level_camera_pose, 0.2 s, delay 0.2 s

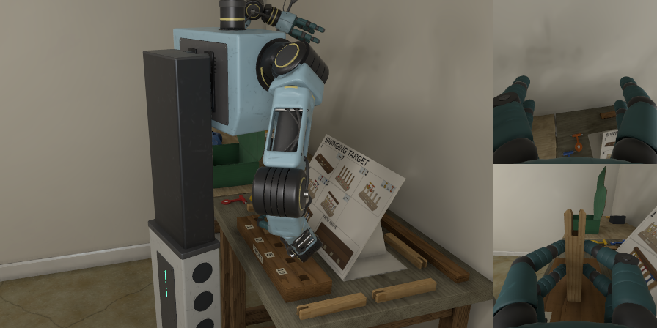R 64 555 1190, -35 1 94, 94 -2 35, 17, tips 20 -16 130, 19 17 131, -19 16 131, -19 -17 130. L 225 102 1585, 91 41 7, 11 -9 -99, 112, tips 19 66 131, 19 -66 131, -19 -66 131, -19 66 131. Base. Camera 669, 0 33 94, 100 0 0
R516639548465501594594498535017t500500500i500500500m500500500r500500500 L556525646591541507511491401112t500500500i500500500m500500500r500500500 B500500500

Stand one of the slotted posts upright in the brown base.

R516639547465501594594498535035t499490500i500509499m500510499r500491500 L556526646
